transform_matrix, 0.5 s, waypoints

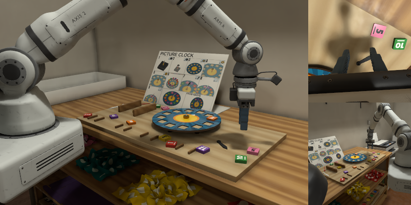R 422 -525 894, 1 0 -100, -98 -21 -1, 42. Base. Camera -443 -612 1201, 88 40 -27, 41 -91 -3
matrix: 0.213 -0.977 0.011 0.422 -0.977 -0.213 -0.004 -0.525 0.006 -0.010 -1.000 0.894; gripper: 0.042
base: 0.000 0.000 0.000

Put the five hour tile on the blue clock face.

matrix: -0.095 -0.995 0.006 0.378 -0.995 0.095 -0.003 -0.565 0.002 -0.007 -1.000 0.858
